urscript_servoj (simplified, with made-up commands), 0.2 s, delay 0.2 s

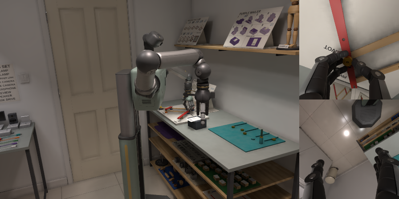R joints 163 60 -142 130 -84 33 55, 379 -346 374, 0 -1 -100, 0 100 -1, 126, tips 0 -75 145, 23 74 147, 0 74 147, -23 74 147. L joints 49 100 -84 82 -56 11 40, 258 713 71, 0 -1 -100, -81 58 0, 19, tips 0 15 143, 23 -11 144, 0 -22 147, -23 -10 144. Torso joints 791. Base. Camera 362 -1512 800, -20 94 -27, 98 19 -5
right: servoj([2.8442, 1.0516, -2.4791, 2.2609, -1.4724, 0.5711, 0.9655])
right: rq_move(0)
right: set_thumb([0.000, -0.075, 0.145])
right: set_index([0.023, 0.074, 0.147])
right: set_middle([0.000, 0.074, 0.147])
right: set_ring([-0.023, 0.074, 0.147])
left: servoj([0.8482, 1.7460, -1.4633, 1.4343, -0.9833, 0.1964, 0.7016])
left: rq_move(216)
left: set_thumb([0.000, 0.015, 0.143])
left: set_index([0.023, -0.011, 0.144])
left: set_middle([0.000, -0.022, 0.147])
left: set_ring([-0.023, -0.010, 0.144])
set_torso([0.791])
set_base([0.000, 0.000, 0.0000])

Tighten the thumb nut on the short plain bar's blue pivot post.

right: servoj([2.8451, 1.0530, -2.4798, 2.2611, -1.4732, 0.5706, 0.9645])
left: servoj([0.7400, 1.7489, -1.3833, 1.4376, -0.9537, 0.2152, -0.1021])
left: rq_move(247)
left: set_thumb([0.000, 0.005, 0.139])
left: set_index([0.023, -0.008, 0.144])
left: set_middle([0.000, -0.006, 0.142])
left: set_ring([-0.023, -0.009, 0.144])
set_base([0.000, 0.000, 0.0005])
